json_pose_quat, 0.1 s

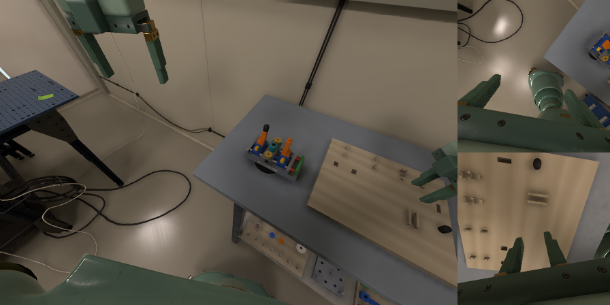R 431 -426 136, 0 1 -100, -100 4 0, 36. L 444 259 358, 0 0 -100, 0 -100 0, 110. Base. Camera 162 14 514, 61 12 -78, 19 -98 0
{"right": {"position": [0.431, -0.426, 0.136], "rotation": [0.004, -0.694, 0.720, 0.000], "gripper": 0.036}, "left": {"position": [0.444, 0.259, 0.358], "rotation": [0.000, 1.000, 0.000, 0.001], "gripper": 0.110}, "base": [0.000, 0.000, 0.000]}

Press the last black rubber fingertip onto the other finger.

{"right": {"position": [0.414, -0.478, 0.121], "rotation": [0.003, -0.641, 0.768, 0.001]}}
